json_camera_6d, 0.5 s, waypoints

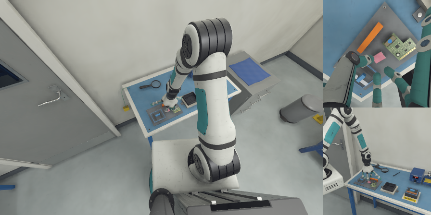R 46 -7 956, -8 43 90, 27 88 -40, 31, tips 0 -24 147, 113 -37 129, 14 19 146, -13 19 146, -113 -37 129. Camera 902, 0 -49 -87
{"arm": {"position": [0.046, -0.007, 0.956], "rotation": [0.958, -0.217, 0.186, 0.275, 0.876, -0.396], "gripper": 0.031, "thumb": [0.000, -0.024, 0.147], "index": [0.113, -0.037, 0.129], "middle": [0.014, 0.019, 0.146], "ring": [-0.013, 0.019, 0.146], "little": [-0.113, -0.037, 0.129]}}

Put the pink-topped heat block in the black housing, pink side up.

{"arm": {"position": [0.046, 0.020, 0.999], "rotation": [0.959, -0.215, 0.183, 0.276, 0.845, -0.457], "gripper": 0.031, "thumb": [0.000, -0.023, 0.147], "index": [0.113, -0.037, 0.129], "middle": [0.014, 0.019, 0.146], "ring": [-0.014, 0.019, 0.147], "little": [-0.113, -0.037, 0.129]}}
